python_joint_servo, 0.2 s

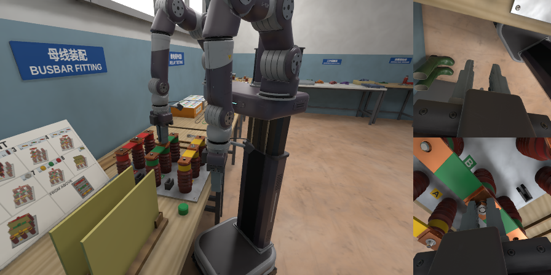R joints -14 33 31 107 0 9 -1, 373 -114 1019, 0 0 -100, 25 -97 0, 16. L joints 8 33 42 109 4 -4 -56, 324 227 983, 0 0 -100, -70 -72 0, 27. Torso joints 913. Base. Camera 618 631 1351, -49 -78 -39, -85 53 1
right.servo_j([-0.237, 0.584, 0.542, 1.866, 0.001, 0.150, -0.020])
right.gripper.move(0.016)
left.servo_j([0.139, 0.567, 0.732, 1.906, 0.073, -0.066, -0.984])
left.gripper.move(0.027)
torso.move(0.913)
base.move(0.000, 0.000, 0.000)

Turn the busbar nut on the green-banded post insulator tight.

right.servo_j([-0.237, 0.589, 0.533, 1.871, 0.009, 0.150, 0.477])
right.gripper.move(0.009)
left.servo_j([0.140, 0.567, 0.733, 1.905, 0.072, -0.066, -0.983])
